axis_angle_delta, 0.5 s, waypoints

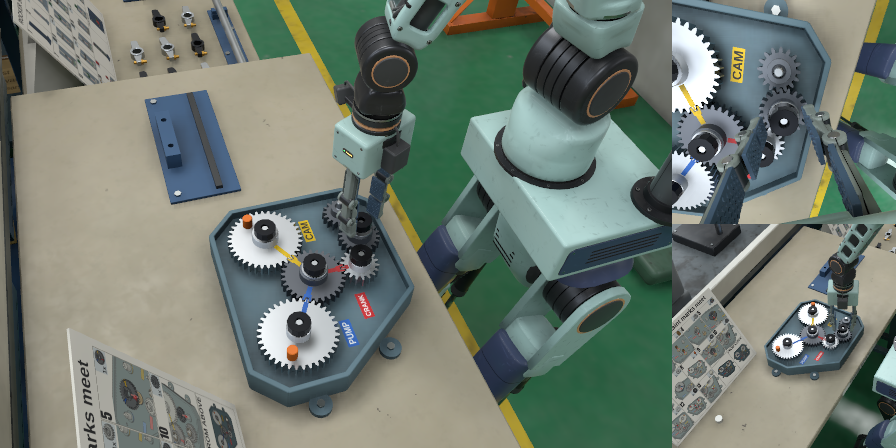R 299 -32 101, 0 0 -100, -91 -41 1, 45. Base. Camera 605 551 828, -27 -60 -75, -94 34 7

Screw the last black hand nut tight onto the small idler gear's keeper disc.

rotation: 0.31 -0.93 0.21 0.1; gripper: 1.8
